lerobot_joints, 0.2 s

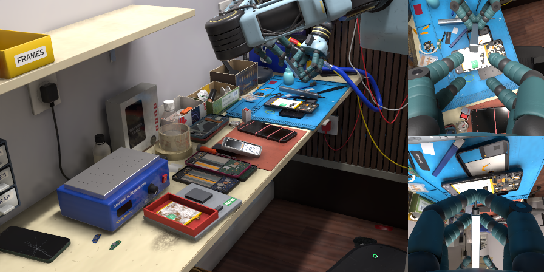R joints 47 53 -70 105 93 -53 -143, 429 -91 89, 0 64 -77, -100 1 0, 0, tips 19 -5 130, 19 6 130, -19 11 131, -19 -12 131. L joints 64 47 -73 112 -89 63 -123, 429 36 185, -1 -58 -82, -100 1 0, 29, tips 19 23 131, 19 -22 131, -19 -22 131, -19 22 131. Torso joints 691. Base. Camera -528 1255 645, 66 -62 -42, -70 -71 -5
{"right_j1.pos": 47.3, "right_j2.pos": 53.5, "right_j3.pos": -70.5, "right_j4.pos": 104.7, "right_j5.pos": 93.3, "right_j6.pos": -53.2, "right_j7.pos": -143.1, "right_grip.pos": 0, "right_thumb_x.pos": 18.7, "right_thumb_y.pos": -4.6, "right_thumb_z.pos": 129.6, "right_index_x.pos": 18.6, "right_index_y.pos": 5.9, "right_index_z.pos": 130.2, "right_middle_x.pos": -18.6, "right_middle_y.pos": 11.1, "right_middle_z.pos": 130.8, "right_ring_x.pos": -18.6, "right_ring_y.pos": -12.3, "right_ring_z.pos": 130.7, "left_j1.pos": 63.9, "left_j2.pos": 47.0, "left_j3.pos": -73.4, "left_j4.pos": 111.7, "left_j5.pos": -89.2, "left_j6.pos": 63.0, "left_j7.pos": -122.9, "left_grip.pos": 26, "left_thumb_x.pos": 18.6, "left_thumb_y.pos": 22.7, "left_thumb_z.pos": 131.2, "left_index_x.pos": 18.6, "left_index_y.pos": -22.3, "left_index_z.pos": 131.2, "left_middle_x.pos": -18.6, "left_middle_y.pos": -22.1, "left_middle_z.pos": 131.2, "left_ring_x.pos": -18.6, "left_ring_y.pos": 22.4, "left_ring_z.pos": 131.2, "t1.pos": 691.3, "forward.pos": 0.0, "left.pos": 0.0, "turn_left.pos": 0.0}

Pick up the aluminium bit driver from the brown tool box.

{"right_j1.pos": 47.3, "right_j2.pos": 53.5, "right_j3.pos": -70.5, "right_j4.pos": 104.7, "right_j5.pos": 93.4, "right_j6.pos": -53.2, "right_j7.pos": -143.2, "right_grip.pos": 0, "right_thumb_x.pos": 18.1, "right_thumb_y.pos": 5.7, "right_thumb_z.pos": 124.6, "right_index_x.pos": 18.6, "right_index_y.pos": -11.4, "right_index_z.pos": 120.9, "right_middle_x.pos": -18.6, "right_middle_y.pos": -8.2, "right_middle_z.pos": 121.6, "right_ring_x.pos": -18.6, "right_ring_y.pos": 6.8, "right_ring_z.pos": 121.7, "left_j1.pos": 63.8, "left_j2.pos": 45.1, "left_j3.pos": -74.2, "left_j4.pos": 110.1, "left_j5.pos": -90.4, "left_j6.pos": 62.9, "left_j7.pos": -122.5, "left_grip.pos": 26, "left_thumb_x.pos": 18.6, "left_thumb_y.pos": 22.8, "left_thumb_z.pos": 131.5, "left_index_x.pos": 18.6, "left_index_y.pos": -22.6, "left_index_z.pos": 131.2, "left_middle_x.pos": -18.6, "left_middle_y.pos": -22.5, "left_middle_z.pos": 131.3, "left_ring_x.pos": -18.6, "left_ring_y.pos": 22.9, "left_ring_z.pos": 131.2, "t1.pos": 691.3, "forward.pos": -0.1, "left.pos": 0.0, "turn_left.pos": 0.0}
